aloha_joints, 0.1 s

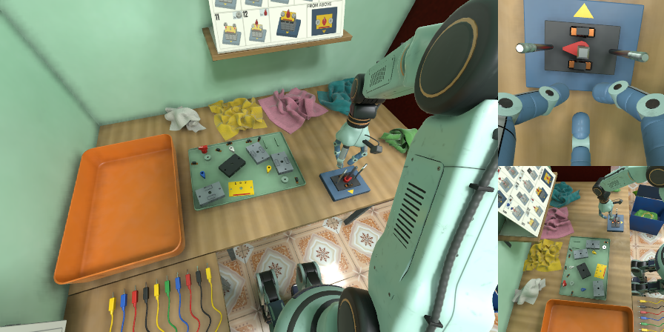R joints 23 23 101 -2 58 -91, 382 -197 79, -22 -2 -98, 34 94 -10, 26, tips 0 -21 147, 18 10 147, -18 10 147. Torso joints 196. Base. Camera 47 197 633, 55 -10 -83, -18 -98 0
[0.400, 0.401, 1.759, -0.043, 1.007, -1.587, 0.18, 0.000, -0.021, 0.147, 0.018, 0.010, 0.147, -0.018, 0.010, 0.147, 0.196, 0.000, 0.000, 0.000]

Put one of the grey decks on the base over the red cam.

[0.392, 0.399, 1.763, -0.043, 1.002, -1.561, 0.22, 0.000, -0.027, 0.147, 0.023, 0.013, 0.147, -0.023, 0.013, 0.147, 0.196, 0.000, 0.000, 0.000]
